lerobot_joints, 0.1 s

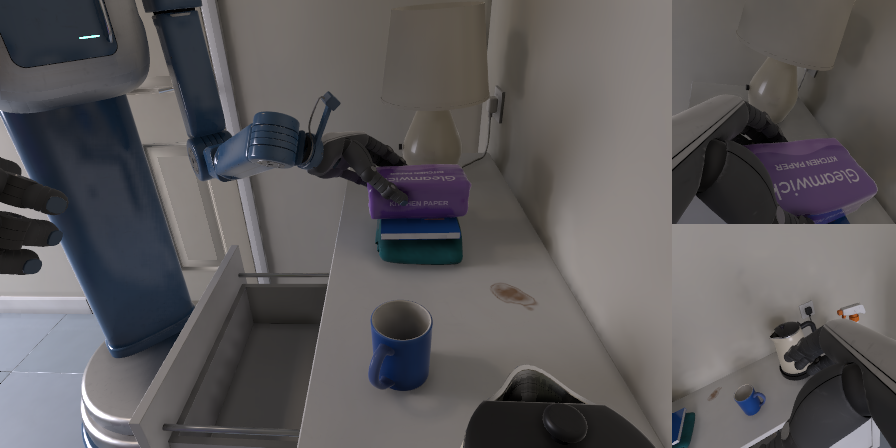R joints 31 49 -26 114 -105 52 -132, 714 -155 1151, -5 79 -61, 100 9 4, 136, tips 21 -16 175, 30 148 177, 6 149 178, -18 150 173, -40 147 146. L joints 3 0 -6 111 -63 -102 135, 613 429 925, 59 52 -62, 66 -75 0, 97, tips 21 -4 176, 30 -123 178, 6 -122 178, -18 -122 173, -39 -123 155. Torso joints 489. Camera 1152 -142 1281, -70 52 -49, 63 77 -8
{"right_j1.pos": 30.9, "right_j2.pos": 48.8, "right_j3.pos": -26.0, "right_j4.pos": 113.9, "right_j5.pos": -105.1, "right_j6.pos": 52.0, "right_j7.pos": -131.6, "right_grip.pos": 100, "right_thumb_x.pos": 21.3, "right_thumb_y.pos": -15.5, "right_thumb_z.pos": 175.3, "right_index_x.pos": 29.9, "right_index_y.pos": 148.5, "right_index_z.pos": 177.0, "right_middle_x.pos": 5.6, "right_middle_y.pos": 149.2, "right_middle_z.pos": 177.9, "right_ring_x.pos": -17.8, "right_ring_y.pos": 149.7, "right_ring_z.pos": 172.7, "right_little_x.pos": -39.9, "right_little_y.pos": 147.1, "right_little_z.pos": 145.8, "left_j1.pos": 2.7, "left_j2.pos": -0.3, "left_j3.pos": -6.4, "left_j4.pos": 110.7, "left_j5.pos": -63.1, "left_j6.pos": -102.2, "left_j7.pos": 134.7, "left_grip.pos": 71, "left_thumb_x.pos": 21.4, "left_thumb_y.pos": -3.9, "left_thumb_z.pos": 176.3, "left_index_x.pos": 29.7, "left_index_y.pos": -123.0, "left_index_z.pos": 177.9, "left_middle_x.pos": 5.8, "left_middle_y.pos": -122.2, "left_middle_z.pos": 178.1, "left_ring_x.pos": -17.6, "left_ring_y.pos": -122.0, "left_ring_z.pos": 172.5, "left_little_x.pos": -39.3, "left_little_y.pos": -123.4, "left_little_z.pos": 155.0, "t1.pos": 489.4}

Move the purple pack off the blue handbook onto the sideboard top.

{"right_j1.pos": 30.8, "right_j2.pos": 48.8, "right_j3.pos": -26.0, "right_j4.pos": 113.9, "right_j5.pos": -105.1, "right_j6.pos": 52.0, "right_j7.pos": -131.6, "right_grip.pos": 100, "right_thumb_x.pos": 21.2, "right_thumb_y.pos": -15.5, "right_thumb_z.pos": 175.3, "right_index_x.pos": 29.9, "right_index_y.pos": 148.4, "right_index_z.pos": 177.0, "right_middle_x.pos": 5.6, "right_middle_y.pos": 149.1, "right_middle_z.pos": 178.0, "right_ring_x.pos": -17.8, "right_ring_y.pos": 149.7, "right_ring_z.pos": 172.7, "right_little_x.pos": -39.9, "right_little_y.pos": 147.0, "right_little_z.pos": 145.9, "left_j1.pos": 2.7, "left_j2.pos": -0.3, "left_j3.pos": -6.4, "left_j4.pos": 110.7, "left_j5.pos": -63.0, "left_j6.pos": -102.1, "left_j7.pos": 134.7, "left_grip.pos": 57, "left_thumb_x.pos": 22.0, "left_thumb_y.pos": -22.7, "left_thumb_z.pos": 176.3, "left_index_x.pos": 29.7, "left_index_y.pos": -116.7, "left_index_z.pos": 177.9, "left_middle_x.pos": 5.8, "left_middle_y.pos": -119.3, "left_middle_z.pos": 177.1, "left_ring_x.pos": -17.6, "left_ring_y.pos": -118.6, "left_ring_z.pos": 172.5, "left_little_x.pos": -39.2, "left_little_y.pos": -121.6, "left_little_z.pos": 155.1, "t1.pos": 489.5}
